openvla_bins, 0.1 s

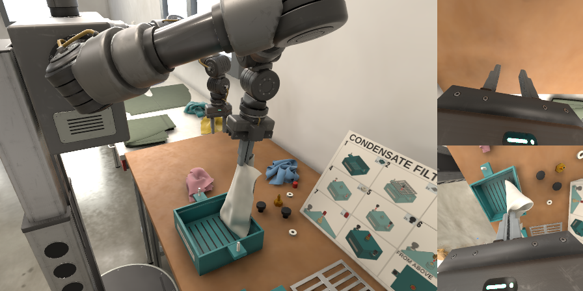R 64 39 734, -14 89 43, 92 -4 39, 2. L -1 -69 1256, 0 88 48, -97 12 -22, 40. Base. Camera 1454, 0 -88 -48

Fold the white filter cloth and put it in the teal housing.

124 132 127 126 126 131 0 128 128 128 128 128 128 92 128 128 128
